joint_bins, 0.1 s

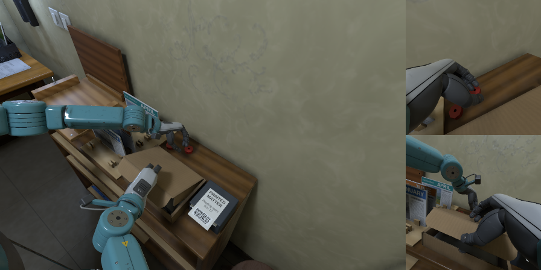R joints 64 40 -89 116 0 -45 106, 484 -19 134, 22 55 -80, 94 11 34, 44, tips 15 18 125, 21 76 125, 4 77 125. L joints 67 9 -68 48 40 -39 60, 688 39 79, 12 -40 -91, -99 -12 -7, 20, tips 15 -29 124, 21 -64 126, 4 -64 126. Torso joints 362. Base. Camera 350 -372 700, 51 47 -72, 72 -70 6

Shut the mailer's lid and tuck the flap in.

121 128 129 128 115 128 131 112 128 128 128 128 128 128 128 127 128 126 125 128 123 128 132 127 53 128 128 128 128 128 128 128 128 128 128 128 128 128
